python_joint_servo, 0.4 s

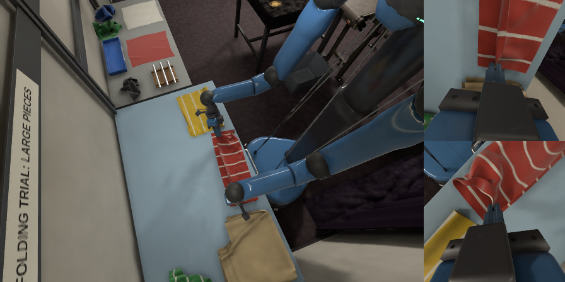R joints 8 8 78 26 -93 -156, 466 -168 848, -5 45 -89, 54 76 36, 3. L joints -4 16 71 0 -94 -92, 505 186 848, -11 1 -99, -99 11 12, 3. Torso joints 797. Base. Camera 626 282 1826, -11 -39 -91, -94 34 -4
right.servo_j([0.135, 0.142, 1.355, 0.459, -1.620, -2.724])
right.gripper.move(0.003)
left.servo_j([-0.072, 0.281, 1.240, -0.005, -1.636, -1.609])
left.gripper.move(0.003)
torso.move(0.797)
base.move(0.000, 0.000, 0.000)

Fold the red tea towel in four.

right.servo_j([0.122, 0.181, 1.262, 0.436, -1.578, -2.762])
right.gripper.move(0.002)
left.servo_j([-0.071, 0.332, 1.117, -0.003, -1.589, -1.610])
left.gripper.move(0.000)
